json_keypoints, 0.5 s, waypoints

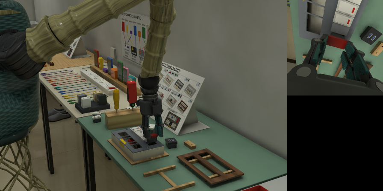R 552 -325 104, -2 -12 -99, 98 -22 1, 44. Base. Camera -431 -1473 789, 60 73 -32, 77 -64 -2
{"arm": {"points": [554.0, -309.8, 222.6, 520.5, -317.6, 103.3, 582.7, -331.6, 103.8]}, "base": [0.0, 0.0, 0.000]}

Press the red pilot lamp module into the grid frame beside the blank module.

{"arm": {"points": [553.9, -309.8, 208.6, 525.3, -318.7, 89.3, 577.9, -330.5, 89.8]}, "base": [0.7, 0.0, 0.000]}
